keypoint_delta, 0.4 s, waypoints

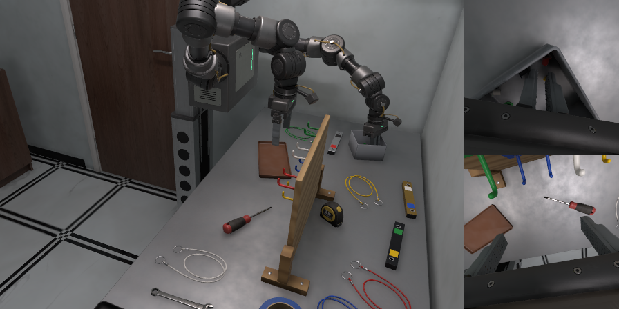R 161 521 997, 0 100 0, -38 0 -93, 110. L 617 779 1353, 11 98 -14, -77 0 -64, 13. Base. Camera 814, 1 52 86, 100 -2 0

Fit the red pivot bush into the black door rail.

R500500500 L506515491503499498504499497
